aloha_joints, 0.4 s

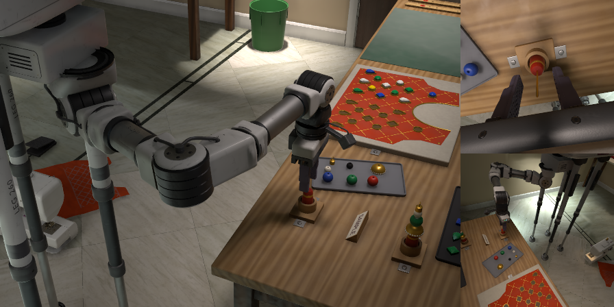R joints 34 95 -86 111 -84 91 -102, 670 175 90, 1 0 -100, 0 -100 0, 42. Torso joints 545. Camera 977 -890 907, -35 75 -56, 91 42 0
[0.587, 1.662, -1.508, 1.941, -1.472, 1.596, -1.784, 0.38, 0.545]

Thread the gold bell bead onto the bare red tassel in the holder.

[0.471, 1.751, -1.434, 1.791, -1.374, 1.663, -1.696, 0.38, 0.545]
